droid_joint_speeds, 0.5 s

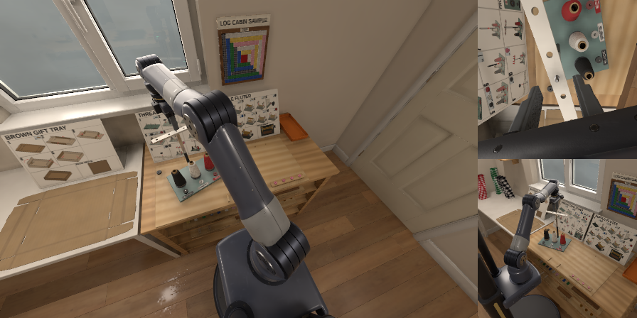R joints -22 51 34 0 94 93, 620 232 1093, 1 0 -100, -94 -33 -1, 42. Torso joints 513. Base. Camera 14 131 1533, 60 -19 -78, -31 -95 0

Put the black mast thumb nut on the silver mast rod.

[0.00, 0.00, -0.01, 0.00, 0.00, 0.00, 0.62, 0.000, 0.000, 0.095, 0.000]
